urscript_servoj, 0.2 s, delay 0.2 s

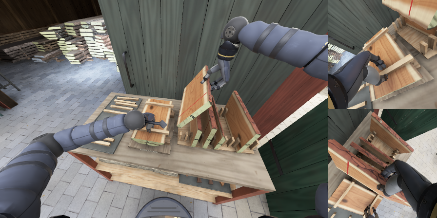R joints 114 38 -104 78 108 -95 139, 595 -207 1205, 11 59 -80, -15 -79 -60, 18, tips 13 25 124, 20 58 126, 4 58 126, -13 57 122, -28 53 109. L joints 56 36 -71 121 31 -87 66, 486 73 992, 0 0 -100, -98 18 0, 20, tips 15 -29 125, 23 -64 126, 6 -64 125, -10 -43 56, -22 -42 51. Torso joints 783. Base. Head 0 45. Camera 134 -1 1497, 71 0 -71, 0 -100 0
servoj([1.9890, 0.6664, -1.8094, 1.3647, 1.8812, -1.6657, 2.4258]) # right
rq_move(208) # right
set_thumb([0.013, 0.025, 0.124]) # right
set_index([0.020, 0.058, 0.126]) # right
set_middle([0.004, 0.058, 0.126]) # right
set_ring([-0.013, 0.057, 0.122]) # right
set_little([-0.028, 0.053, 0.109]) # right
servoj([0.9826, 0.6239, -1.2469, 2.1193, 0.5426, -1.5122, 1.1512]) # left
rq_move(201) # left
set_thumb([0.015, -0.029, 0.125]) # left
set_index([0.023, -0.064, 0.126]) # left
set_middle([0.006, -0.064, 0.125]) # left
set_ring([-0.010, -0.043, 0.056]) # left
set_little([-0.022, -0.042, 0.051]) # left
set_torso([0.783])
set_base([0.000, 0.000, 0.0000])
set_head([0.0012, 0.7865])

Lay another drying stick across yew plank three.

servoj([1.9922, 0.6763, -1.8029, 1.3726, 1.8874, -1.6620, 2.4271]) # right
rq_move(247) # right
set_thumb([0.016, 0.075, 0.097]) # right
set_index([0.019, 0.026, 0.108]) # right
set_middle([0.005, 0.042, 0.118]) # right
set_ring([-0.012, 0.050, 0.119]) # right
set_little([-0.026, 0.050, 0.108]) # right
servoj([1.0448, 0.7272, -1.1953, 2.0425, 0.6623, -1.4222, 1.0010]) # left
rq_move(181) # left
set_thumb([0.015, -0.025, 0.124]) # left
set_index([0.024, -0.069, 0.126]) # left
set_middle([0.006, -0.068, 0.125]) # left
set_ring([-0.010, -0.041, 0.063]) # left
set_little([-0.021, -0.039, 0.058]) # left
set_base([0.000, 0.000, -0.0003])
